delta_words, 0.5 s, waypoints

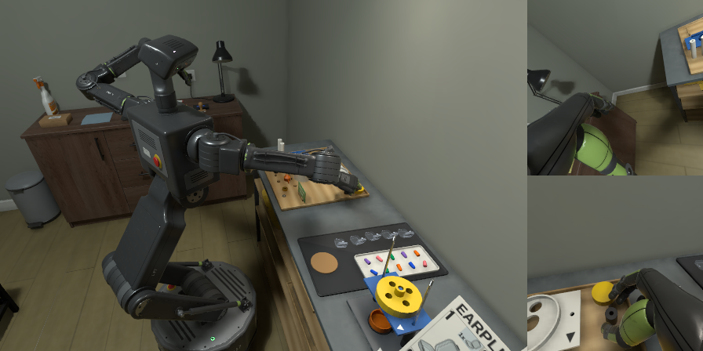R 345 769 1076, 17 81 56, 96 0 -29, 36, tips 15 21 124, 24 72 126, 6 72 125, -10 40 66, -21 39 60. L -427 431 1477, 0 100 0, -73 0 -68, 96, tips 15 12 123, 21 -106 124, 4 -106 125, -13 -107 122, -28 -104 102. Base. Camera 815, -1 55 84, 100 3 0

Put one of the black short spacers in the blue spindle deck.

R down 14 near 1 tipaway 0 open 1t500499500i500501499m500500500r500500500l500500499 L near 1 tipaway 0 B500501500
